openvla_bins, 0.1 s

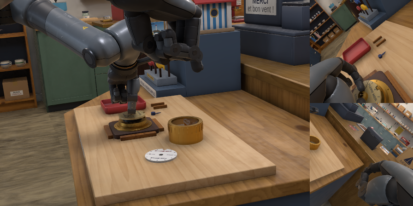R 15 -32 533, 14 94 31, 80 -29 53, 0, tips 35 77 95, 30 110 120, 6 40 65, -13 38 60. L -60 23 1040, 7 96 26, 27 24 -93, 5, tips 16 -30 107, 25 -58 109, 6 -45 63, -13 -42 57. Camera 1195, -7 -96 -26

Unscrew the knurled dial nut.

128 128 128 128 128 128 0 128 128 128 128 128 128 128 128 128 128 128 128 128 128 127 126 101 121 0 128 128 128 128 128 128 128 128 128 128 128 128
